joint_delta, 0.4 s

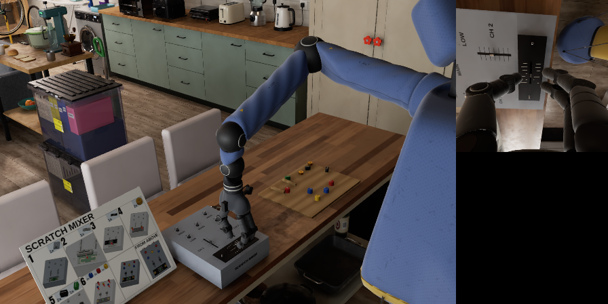R joints 98 11 -111 107 -69 3 8, 635 92 122, -1 -1 -100, -100 4 1, 37, tips 0 -31 176, 15 29 178, -15 29 178. Torso joints 877. Base. Camera -265 1044 1087, 62 -64 -45, -73 -68 -5

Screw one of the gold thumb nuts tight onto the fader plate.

R523571512564563472502487t500507500i500493500m500493500
